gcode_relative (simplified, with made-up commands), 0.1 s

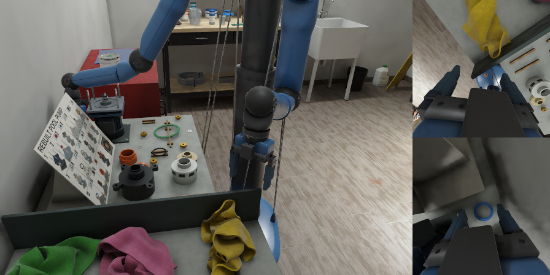R 417 -578 53, 27 20 -94, 59 -81 0, 70. L 409 264 193, 12 2 -99, 0 -100 -2, 94. Base. Camera 1044 562 724, -71 -50 -50, -58 81 1

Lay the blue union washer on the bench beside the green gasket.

T1 G91 G1 X-0.1 Y-0.2 Z-1.6
